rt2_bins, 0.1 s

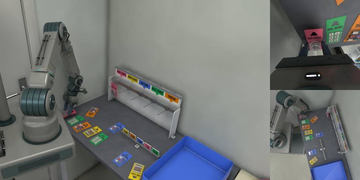R 257 361 39, -32 -6 -95, 20 -98 -1, 44. Base. Camera -15 -847 906, 47 73 -50, 86 -50 8

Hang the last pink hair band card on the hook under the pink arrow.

0 140 124 136 135 112 129 156 128 128 128
